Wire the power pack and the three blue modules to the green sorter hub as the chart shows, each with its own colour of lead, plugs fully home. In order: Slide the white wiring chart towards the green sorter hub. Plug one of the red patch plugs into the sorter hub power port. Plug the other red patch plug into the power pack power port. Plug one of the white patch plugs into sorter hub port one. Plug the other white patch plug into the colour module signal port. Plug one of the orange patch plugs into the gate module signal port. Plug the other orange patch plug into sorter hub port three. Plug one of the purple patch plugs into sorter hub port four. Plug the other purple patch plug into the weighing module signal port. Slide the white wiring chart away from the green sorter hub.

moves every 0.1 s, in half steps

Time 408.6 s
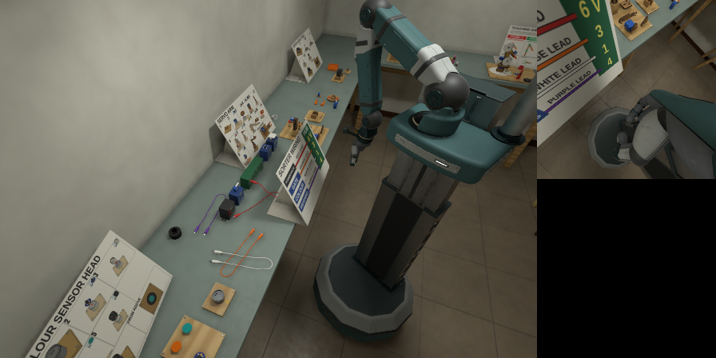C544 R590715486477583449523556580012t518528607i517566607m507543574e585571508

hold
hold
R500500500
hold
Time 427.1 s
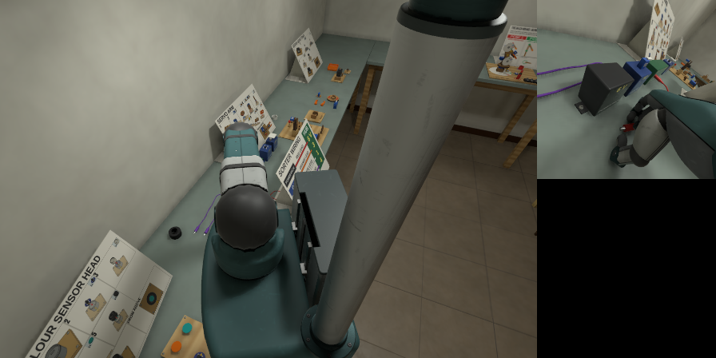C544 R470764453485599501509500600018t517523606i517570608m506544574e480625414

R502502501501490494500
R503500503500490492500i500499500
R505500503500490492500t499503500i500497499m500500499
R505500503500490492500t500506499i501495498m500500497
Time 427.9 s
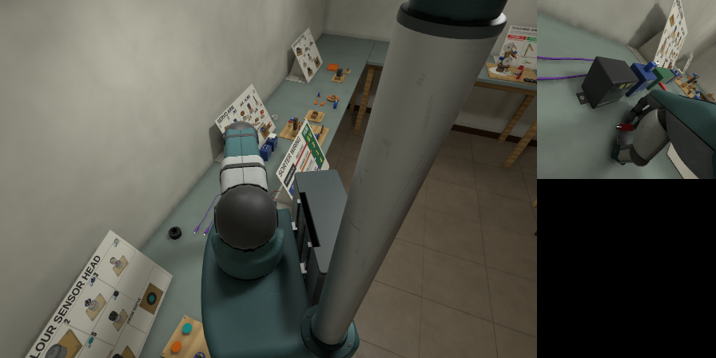C544 R472764455496600501494499600016t517525606i517569608m506543574e481624415

R502500501500490492500
R503500503500490492500
R503500503500490492500
R503498503500490492500
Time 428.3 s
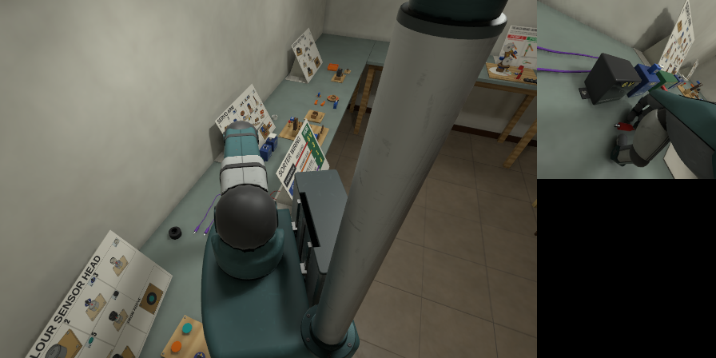C544 R473764455502600501487500599017t517525606i517569607m506544574e481624415

R502498501501492494500
hold
R500500500
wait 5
R498502500500496498500
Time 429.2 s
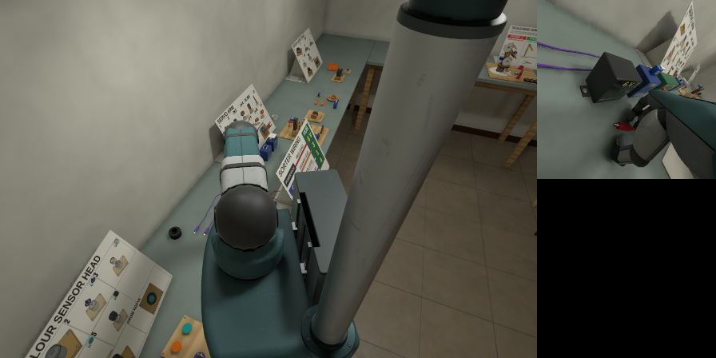C544 R473764455504600501484500599017t517525606i517570608m506544574e481624415

R498506499501494496500
hold
hold
Rt500505500i500496501
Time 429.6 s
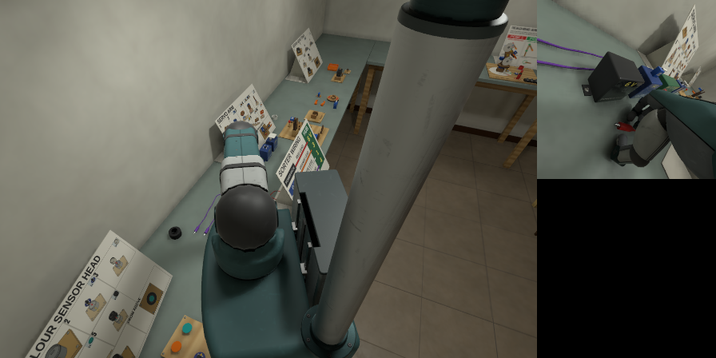C544 R473764455506600502482499598017t517525606i517569607m506544574e480624415

hold
Ri500496501
Ri501495500
hold
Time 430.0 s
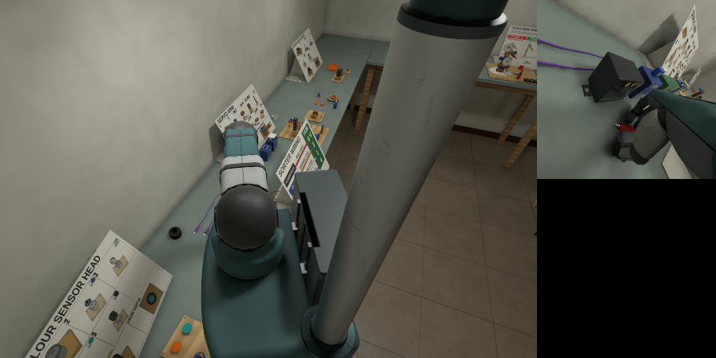C544 R473764455506600502482499598009t517530606i518564607m506544574e480624415

Rt500501500i500496501
Rt500502500i500496501
Rt500503500i500496501
Rt501503500i501496500
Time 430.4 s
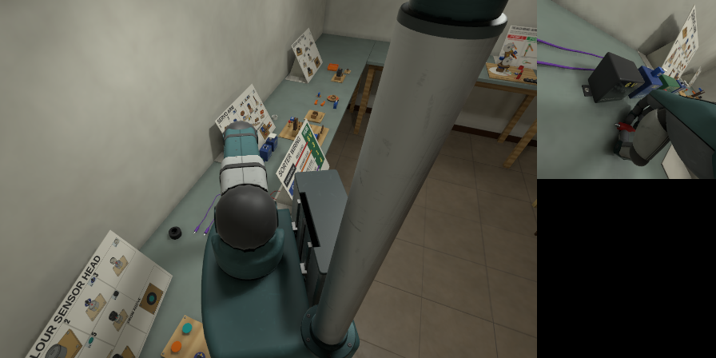C544 R473764455506600502482499598004t517532606i518560607m506544574e480624415

Rt501503500i501496500
Rt501500500i500500501
Rt501507496i501493496m500500499
Rt502515491i503486491m500500497
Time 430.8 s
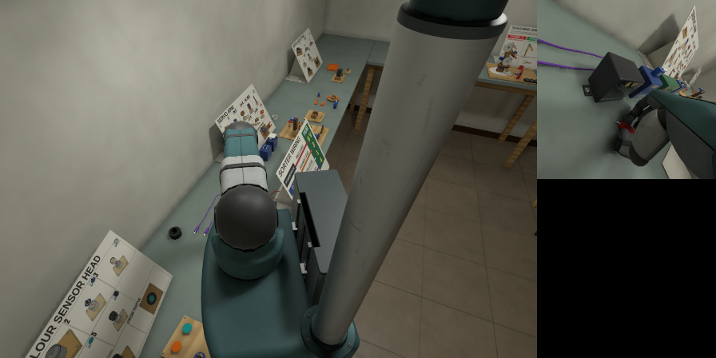C544 R473764455506600502482500598000t518535605i519557606m507544573e480624415

Rt502520487i504482487
Rt502518490i504482489m500500497
Rt502518490i504481488m500500497
Rm500500497
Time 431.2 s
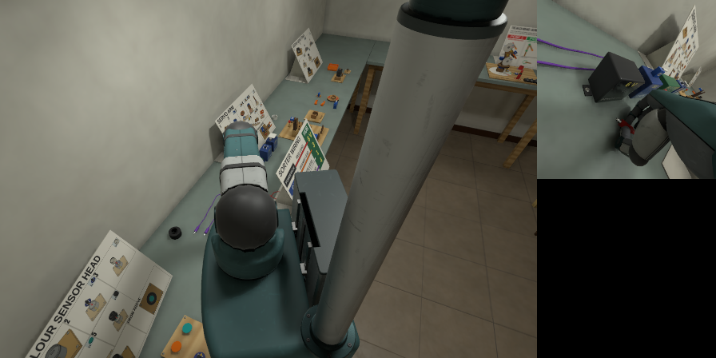C544 R473764455506600502481499598000t519537604i519557607m507544569e480624415

Rm500500497
Ri504481487m500500497
hold
R501504498499506504500m500500497
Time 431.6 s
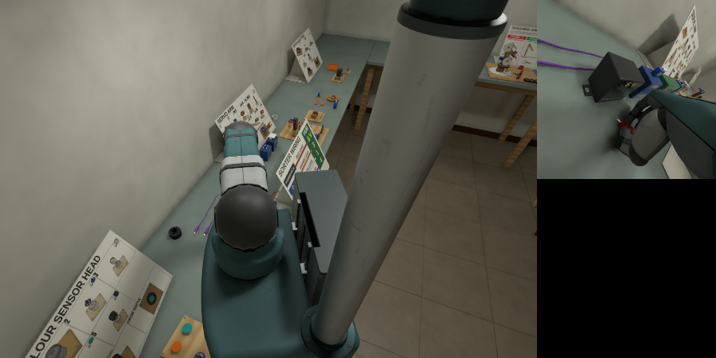C544 R473764455505600502482499598000t519537604i519557607m507544566e480624415

R501504498498512509500
R501504498499514511500
R503502497500514510500m500501498
R503502497500514510500
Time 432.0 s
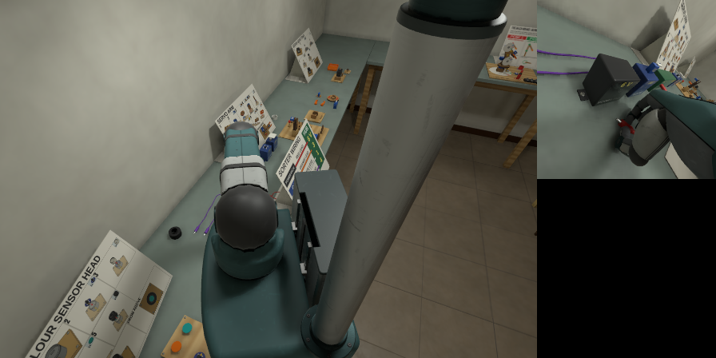C544 R473764455498600501492498600000t519537604i519557607m507544563e481625415

R503502497500516510500
R501502498499516511500
R501502498499514511500
R501502498500514510500t501517490i504480486
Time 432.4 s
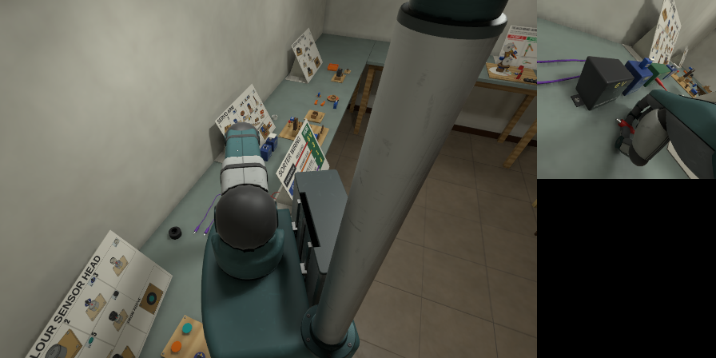C544 R473764455490600502503499600000t518537604i519557607m507545562e481625415

R501502498500514510500
R503502497500514510500
R503502495500514510500
R501502496500514510500
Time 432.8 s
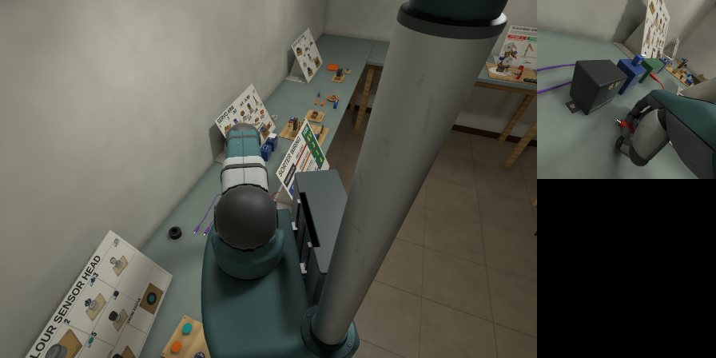C544 R473764454483598504514499599000t518537604i519557607m507545562e482626414

R501502498500514510500
R501504498500514510500
R501504496500514510500
hold
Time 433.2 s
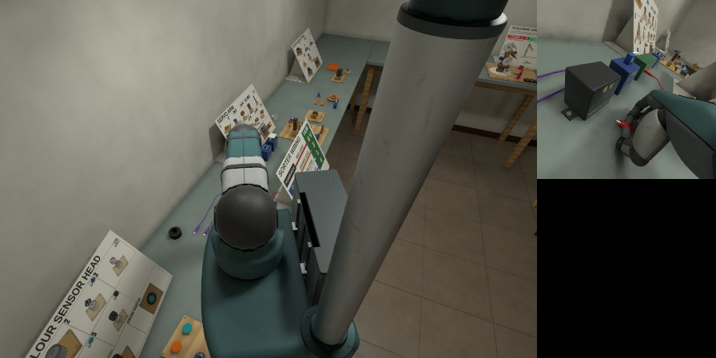C544 R473764454476597506523500597000t517537604i519557607m507545562e483626414

hold
hold
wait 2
R501480498498502500500
R501458498492502502500
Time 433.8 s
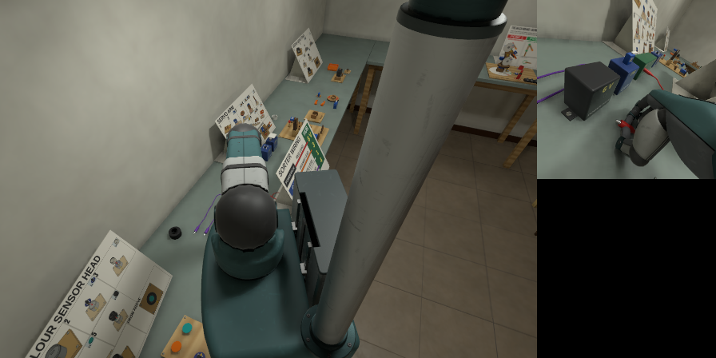C544 R473763454476597505524500597000t517537605i519557607m507545562e483625415

R498452500480506503500
R498462499464510503500
R498472499450514504500
R500478498441516502500t502517491i504480485
